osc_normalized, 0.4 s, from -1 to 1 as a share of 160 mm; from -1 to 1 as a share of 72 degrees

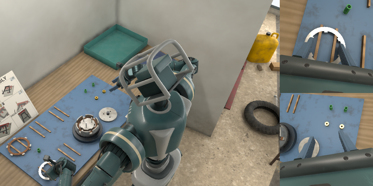R 455 -263 998, 60 27 -75, 41 -91 0, 64. L 406 305 871, 66 0 -75, 1 -100 1, 66. Base. Camera -285 737 2233, 34 -61 -72, -82 -56 9

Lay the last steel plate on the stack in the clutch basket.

[0.000, 0.000, 0.000, 0.000, 0.000, 0.000, -0.16, 0.000, -0.029, 0.138, -0.001, 0.000, -0.035, -0.27, 0.000, 0.000, 0.000]
